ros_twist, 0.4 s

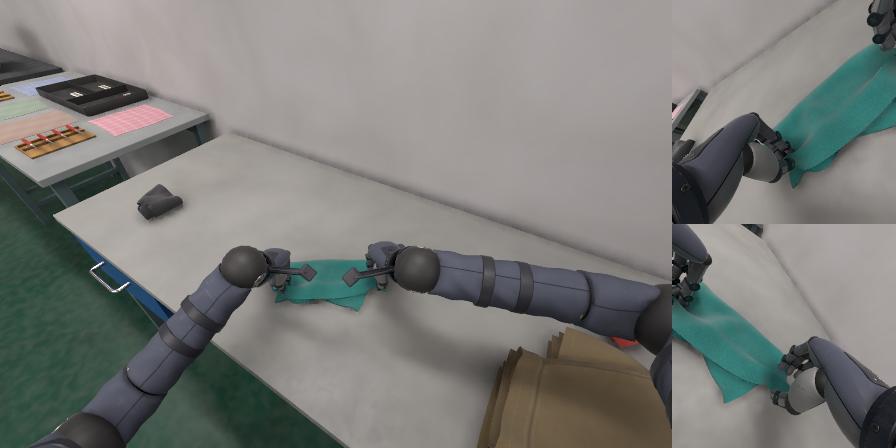R 548 -92 853, 13 2 -99, 98 18 13, 30, tips 15 25 124, 21 70 125, 4 69 125, -13 69 122, -28 72 109. L 552 123 822, 3 -1 -100, -99 10 -3, 1, tips 15 -35 125, 22 -52 126, 4 -51 125, -13 -47 122, -28 -49 110. Base. Head 0 42. Camera 133 -1 1389, 74 0 -67, 0 -100 0

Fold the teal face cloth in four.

right_twist: {linear: {x: -0.017, y: 0.019, z: 0.017}, angular: {x: 0.02, y: -0.09, z: 0.07}}
right_gripper: {position: 0.030}
right_thumb: {thumb_x: 0.000, thumb_y: 0.000, thumb_z: 0.000}
right_index: {index_x: 0.000, index_y: 0.000, index_z: 0.000}
right_middle: {middle_x: 0.000, middle_y: 0.000, middle_z: 0.000}
right_ring: {ring_x: 0.000, ring_y: 0.000, ring_z: 0.000}
right_little: {little_x: 0.000, little_y: 0.000, little_z: 0.000}
left_twist: {linear: {x: 0.000, y: 0.000, z: 0.000}, angular: {x: 0.00, y: 0.00, z: 0.00}}
left_gripper: {position: 0.000}
left_thumb: {thumb_x: 0.000, thumb_y: 0.000, thumb_z: 0.000}
left_index: {index_x: 0.000, index_y: 0.000, index_z: 0.000}
left_middle: {middle_x: 0.001, middle_y: 0.002, middle_z: 0.000}
left_ring: {ring_x: 0.000, ring_y: 0.000, ring_z: 0.000}
left_little: {little_x: 0.000, little_y: 0.000, little_z: 0.000}
cmd_vel: {linear: {x: 0.000, y: 0.000}, angular: {z: 0.000}}
head: {pan: 0.00, tilt: 0.00}
